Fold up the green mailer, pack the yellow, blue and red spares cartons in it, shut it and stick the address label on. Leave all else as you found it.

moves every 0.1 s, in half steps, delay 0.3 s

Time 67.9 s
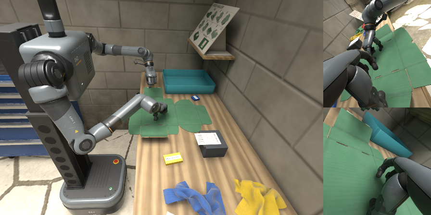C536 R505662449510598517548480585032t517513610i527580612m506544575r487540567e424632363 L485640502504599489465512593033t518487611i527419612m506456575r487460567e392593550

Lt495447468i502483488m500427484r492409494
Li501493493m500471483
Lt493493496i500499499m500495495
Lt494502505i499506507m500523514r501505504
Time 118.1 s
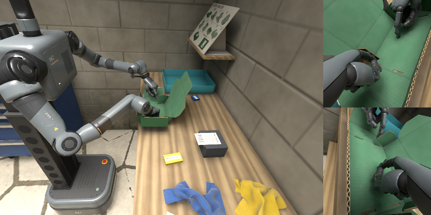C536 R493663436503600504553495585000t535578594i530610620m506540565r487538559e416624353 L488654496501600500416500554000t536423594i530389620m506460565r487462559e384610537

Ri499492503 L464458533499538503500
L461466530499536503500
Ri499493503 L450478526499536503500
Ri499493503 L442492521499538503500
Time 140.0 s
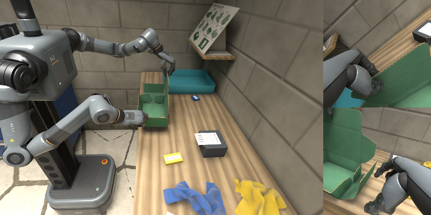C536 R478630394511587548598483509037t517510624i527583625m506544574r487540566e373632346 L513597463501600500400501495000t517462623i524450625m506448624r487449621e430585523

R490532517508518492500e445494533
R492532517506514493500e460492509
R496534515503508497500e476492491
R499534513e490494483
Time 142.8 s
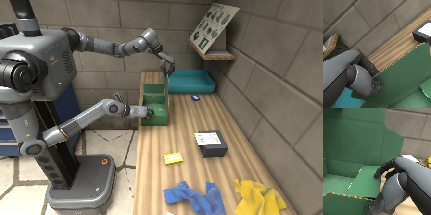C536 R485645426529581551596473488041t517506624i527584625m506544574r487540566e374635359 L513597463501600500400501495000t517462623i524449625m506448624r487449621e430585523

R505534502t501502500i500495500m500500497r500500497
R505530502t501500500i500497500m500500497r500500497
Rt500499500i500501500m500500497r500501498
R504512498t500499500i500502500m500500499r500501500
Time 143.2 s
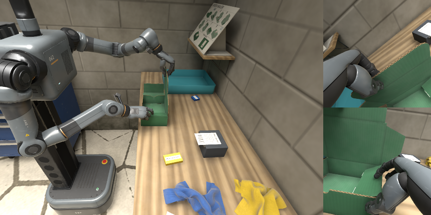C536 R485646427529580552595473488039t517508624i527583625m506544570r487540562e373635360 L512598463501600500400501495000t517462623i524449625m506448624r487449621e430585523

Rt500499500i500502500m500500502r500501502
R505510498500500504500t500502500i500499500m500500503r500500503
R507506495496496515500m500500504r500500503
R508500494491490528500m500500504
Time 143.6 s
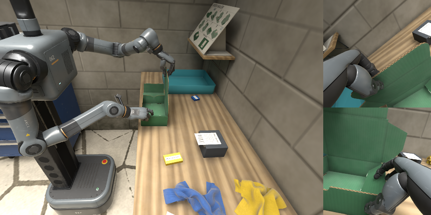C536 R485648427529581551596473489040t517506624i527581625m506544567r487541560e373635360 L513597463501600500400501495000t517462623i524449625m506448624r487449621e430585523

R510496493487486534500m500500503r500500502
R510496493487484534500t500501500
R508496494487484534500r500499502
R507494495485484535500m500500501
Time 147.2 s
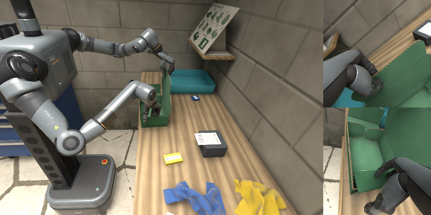C536 R491644420485598490549516586043t517505624i527587625m506544575r487540567e423617349 L512597463501600500400501495000t518462623i524449625m506448624r487451620e430585523

R509510496519472489500
R509510496520470491500i500499500
R509512496520472491500
R507516495525480493500 Li498524488m500502499r500505497
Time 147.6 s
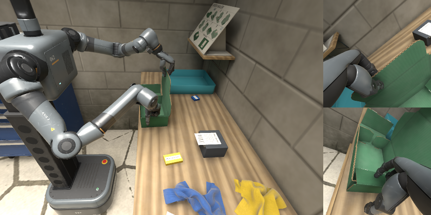C536 R493645419496600499529502596042t517505624i527585625m506544575r487540567e421617345 L512597463501600500400501495000t518462623i524449625m506448624r487451620e429585523

R507518495531486495500i500500499
R507518495533490496500
R505518498531492497500
R503516503517496499500i500499501
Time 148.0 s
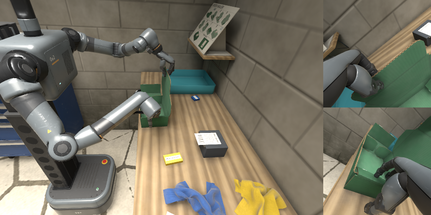C536 R494648419501599517511483598043t517506624i527586625m506544575r487540567e419618344 L512597463501600500400501495000t518462623i524449625m506448624r487451620e429585523

R502514504i500499501
R500516504499500503500
R501518506
R501520506
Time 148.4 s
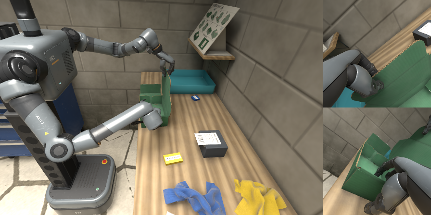C536 R495650419502594534505466594043t517506624i527587625m506544574r487540567e416620344 L512597463501600500400501495000t518462623i524449625m506448624r487451620e429585523

R501524506m500500502 Lt504467483r500504498
hold
Ri500498500
Rm500499503
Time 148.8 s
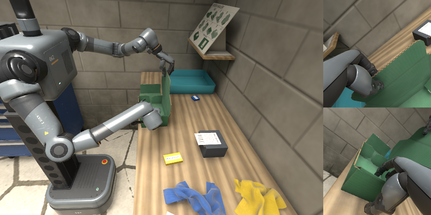C536 R495650420503594535504465594044t517505624i527588625m506544573r487540567e416620345 L512597463501600500400501495000t518462623i524449625m506448624r487451620e429585523

hold
R502520499
R503514497495498504500m500499503
R504508494495496504500m500498503
R504500494495496504500i500497500
R505494491495496502500
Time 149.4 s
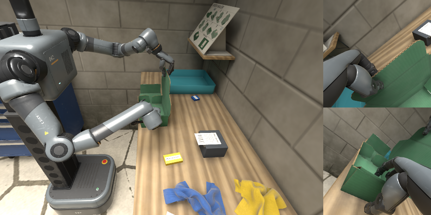C536 R495650421503594535504465593044t517505624i527588625m506544574r487540567e416621345 L512597463501600500400501495000t517462623i524449625m506448624r487451620e429585523

R506490489496496502500i500495500
R505488487496496502500m500501499
R504488485496494502500i499495500m500501498
R504490485i499494500
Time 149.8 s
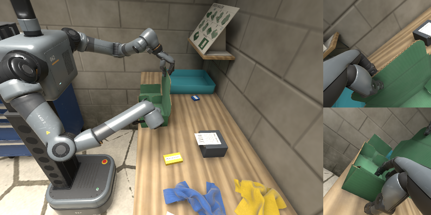C536 R495649419501594533501467594044t517505624i527589625m506542577r487540567e418619345 L512597463501600500400501495000t517462623i524449625m506448624r487450620e430585523

R504492485498496501500
R504496485
R504504489i499493500
R503512497
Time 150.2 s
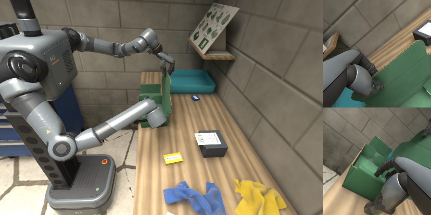C536 R496646417499595531498469595044t517505624i527589625m506543575r487540567e420617344 L512597463501600500400501495000t517462623i524449625m506448624r487450620e430585523

R502516499i499492501
R502518499i499491501
R502522499i499490501
R502524499
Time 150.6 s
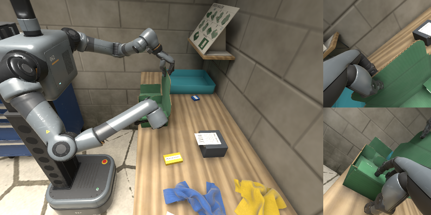C536 R496645415499595532497468595044t517505624i527590624m506543575r487540567e420617343 L512597463501600500400501495000t517462623i524449625m506448624r487450620e430585523

R501524497i499488501
Ri499487501 Li498525487m500503498r500503499
Ri499486500
Ri499484500
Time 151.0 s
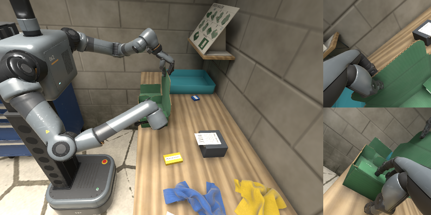C536 R496646415499594533497467594045t517505624i528591625m506543575r487540567e420617343 L512597463501600500400501495000t517462623i524449625m506448624r487450620e429585523

R499522498490504502500t500496500i499488501
R495518498481516502500
R490516498473526503500
R488514497471530504500
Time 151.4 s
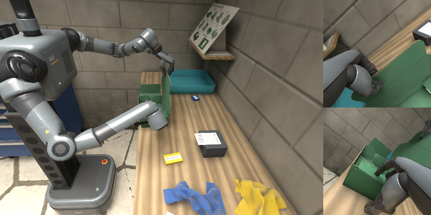C536 R496646415499594534497466594045t517506624i528591624m506543575r487540567e420617343 L512597463501600500400501495000t517462623i524449625m506448624r487450620e429585523

R487514499474532505500
R487516499477536508500
R487518501481538511500i499486501
R489520500483536512500e479516507
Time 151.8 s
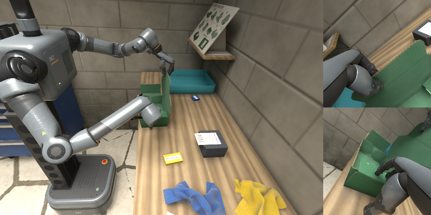C536 R494645414502597522513478597049t517502624i528593625m506543575r487540567e417618340 L512597463501600500400501495000t517462623i524449625m506448624r487450620e429585523

R490520502486536513500
R489522500489538514500i499487501
R489522500491538515500i499487501
R491522500494538516500
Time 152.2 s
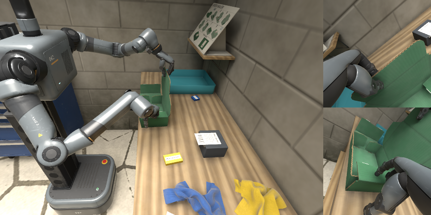C536 R491643415502599513538487592049t517502624i528591625m506543575r487540567e412620340 L512597463501600500400501495000t517462623i524449625m506448624r487450620e429585523

R491524500496538515500
R491524500497540517500
R491524500498540516500
R493526499500540511500
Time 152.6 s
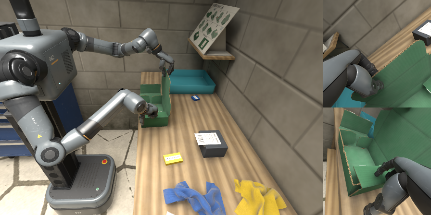C536 R488643416497599513562492578049t517502624i528591625m506543575r487540567e407624342 L512597463501600500400501495000t517462623i524449625m506448624r487450620e429585523

R493528499503538507500
R491528500505540507500
R491528500506540508500i499488500
R493528499507540506500
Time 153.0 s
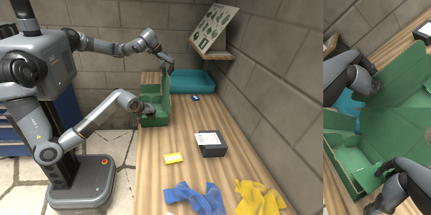C536 R486643418496598519581493558049t517502624i528591625m506543575r487540567e401628346 L512597463501600500400501495000t517462623i524449625m506448624r487450620e429585523

R491528500506540504500
R491530500507540501500
R494530501507538497500
R494530501507538495500e446508535
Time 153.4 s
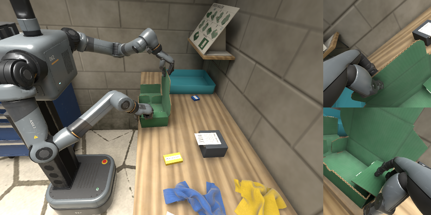C536 R484644421503596528593488534049t517502624i528591625m506543575r487540567e391632352 L512597463501600500400501495000t517462623i524449625m506448624r487450620e430585523

R494530501505536498500e460504518
R496526495503522503500e481502506
Re495500502
R502522490497506508500
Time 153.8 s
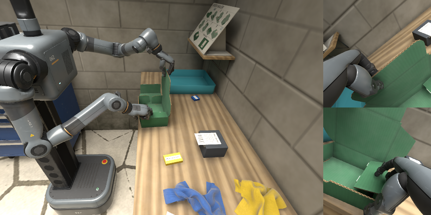C536 R482645423518592534597478508049t517502624i528591625m506543575r487540567e378635359 L512597463501600500400501495000t517462623i524449625m506448624r487450620e430585523

hold
hold
R504522489t500503500i499491500
R506522489t500504500i499494500
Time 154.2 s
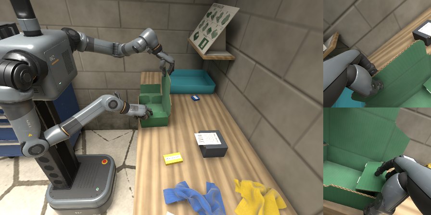C536 R482646424523591535597476500049t517502624i528591625m506543575r487540567e376635359 L512597463501600500400501495000t517462623i524449625m506448624r487450620e430585523

R507522490t500504500
R509522490497506508500t500504500i499493500
R510522489t500504500
R510522489497506508500i499493501
R510524489t500503500i499493501
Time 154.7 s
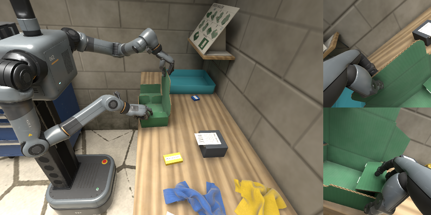C536 R482646424523591535597475500046t517505624i528591625m506543575r487540567e376635359 L512597463501600500400501495000t517462623i524449625m506448624r487450620e430585523

R509522491499506507500t500505500i499489501 Li498526486m500502499
Rt501519498i498476498m500500497r500500497
Rt502533494i497464493
Rt503536493i497461492m500500497r500500497
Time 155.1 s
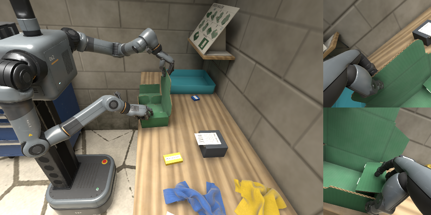C536 R483646424524591535597474500041t517509624i527589625m506543575r487540567e377635359 L512597463501600500400501495000t517462623i524448625m506448624r487451620e430585523

Rt503531492i497467491m500500497r500500497
Rt504521495i498477494m500500497r500500497
Rt504513498i499487498m500500497r500500497
Rt504509499i499492499 Lt503468484i498527486
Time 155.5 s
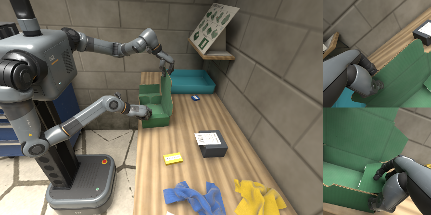C536 R483646423524590535597474499022t514521623i526575624m506543572r487540564e376635359 L512597463501600500400501495000t518462623i524448625m506448624r487451620e430585523

R504522494495500509500t504503499i500497500m500500501r500500501
R501522493494498511500t504494500i501507501m500500504r500500504
R499524494494498511500t503487500i501513501m500500506r500500506
R499524492495498509500t501486501i501514501
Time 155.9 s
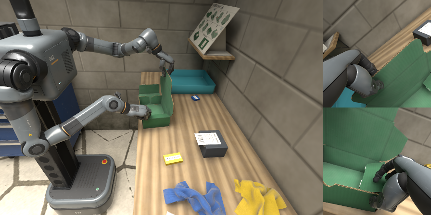C536 R483646423524590535597474499019t513522623i526571624m506543568r487540560e376635359 L512597463501600500400501494000t518462623i524448625m506448624r487451620e430585523

R499522494495498509500i501515501
R499520494495498509500i501511501
R498516496495496509500t500499500i501505501
R497516497495496509500
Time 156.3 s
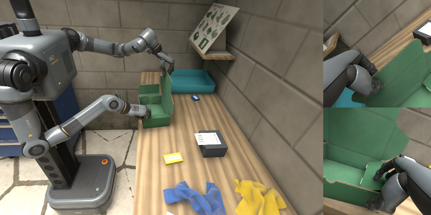C536 R482646423521592534597476503033t517511623i526579624m506543574r487540566e377635358 L512597463501600500400501494000t518462623i524448625m506448624r487451620e430585523

R497516497495496509500
R497514499495498509500i500498500
R499514498497500508500i499495500 Lr500501500
Ri499492500
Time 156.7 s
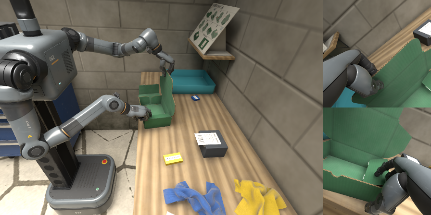C536 R481647422518593532597479508043t517507624i528591625m506543574r487540566e378634356 L512597463501600500400501494000t518462623i524448626m506448624r487452620e430585523

Ri499490500
Ri499488500
Ri499487501 Li497528485m500502500
Ri499485501
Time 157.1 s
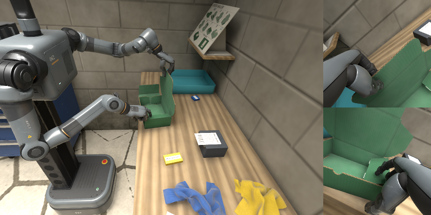C536 R480647422516594531598480510045t517507624i528594624m506543574r487540566e379634355 L512597463501600500400501494000t518462623i524448626m506448624r487452620e430585523

Ri498484501
Ri498483500
Ri498482500
Ri498481500
Ri498481500
R499514498497498508500i498481499
R503514492491488509500i498481499
R506512489484476509500i498482499
R509512485483470510500
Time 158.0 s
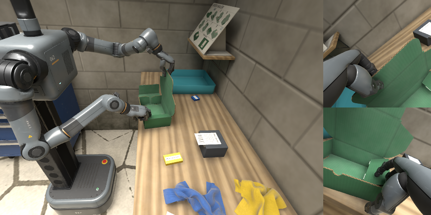C536 R480647422516594532597480510042t517507624i527589625m506543574r487540566e379634355 L512597463501600500400501494000t518462623i524448625m506449624r487452620e430585523

R509514485482468508500
R509514485482468508500
R511514484481468506500
R511516484482466504500i499486499
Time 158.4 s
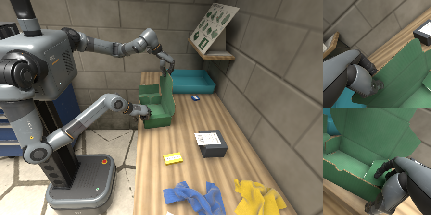C536 R482646421510596526595483528040t517507624i527584625m506543574r487540566e387632349 L512597463501600500400501494000t518462623i524448625m506449624r487452620e430585523

R512516484484466503500i499487499
R515516485484468503500i499488499
R515516485485468500500
R515516485486468498500i499489499
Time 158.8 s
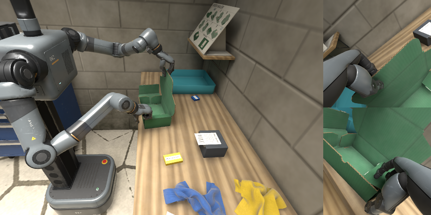C536 R483646419504598517583487553039t517507624i527583625m506543574r487540566e397627341 L512597463501600500400501494000t518462623i524448625m506449625r487452620e430585523

R517516484488468497500i499490499
R518518486489468496500
R519518487491468495500i499492500
R517516488493468494500 Lt502469484i497529485m500501499r500503499
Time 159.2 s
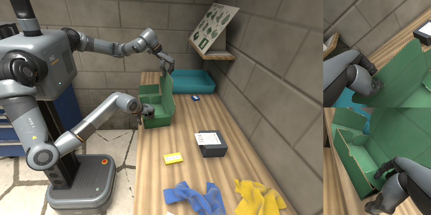C536 R486646418504599511566489575039t517507624i527582625m506543574r487540566e405621336 L512597463501600500400501494000t518462623i524448625m506449625r487452620e430585523

R517516490492468492500i499495500
R520518491494466492500
R519518494499466492500i500496500
R519518494500468491500i500497500
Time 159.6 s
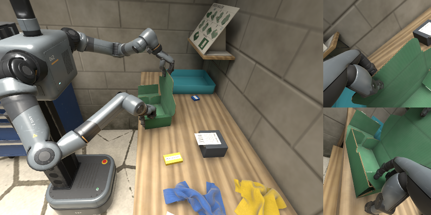C536 R488646416508599509543488589038t517507624i527580625m506543574r487540566e411616332 L512597463501600500400501494000t518462623i524447626m506449624r487452620e430585523

R520516496500468491500
R520516496500466491500i500498501
R519514498502468490500
R514512498501482493500i500497501
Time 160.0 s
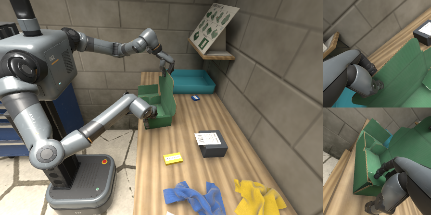C536 R491646416512598512520485597038t517507624i527581625m506543574r487540566e415612331 L512597463501600500400501494000t518462623i524448625m506449624r487453620e430585523

Ri500496500
hold
hold
R507512497496498502500
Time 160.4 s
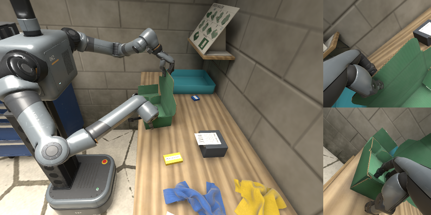C536 R494647416516597519494481598040t517507624i527585625m506543574r487540566e419610332 L512597463501600500400501494000t518462623i524448625m506449624r487453620e430585523

R508514494496496502500
R510516493498496501500 L503510501
R510516493
R511514495497498499500
